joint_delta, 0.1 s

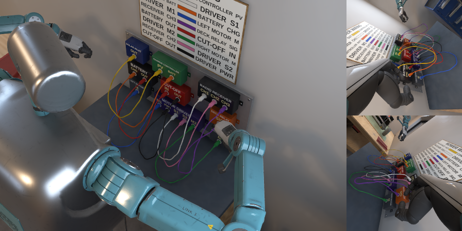R joints 37 82 -38 118 103 -42 -47, 430 -291 293, 35 8 -93, 38 90 22, 10, tips 17 29 106, 18 65 108, 6 44 74. L joints 8 96 -16 114 124 -34 -68, 424 358 290, 37 -2 -93, -41 89 -19, 10, tips 18 -29 107, 18 -65 108, 6 -44 74. Torso joints 451. Base. Camera -295 -671 1308, 52 42 -74, 64 -77 0

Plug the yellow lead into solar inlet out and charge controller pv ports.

R481550499513489527502500t500500501i500499500m500500500 L500503498501500500501499t500500500i499500500m500500500 B500500500
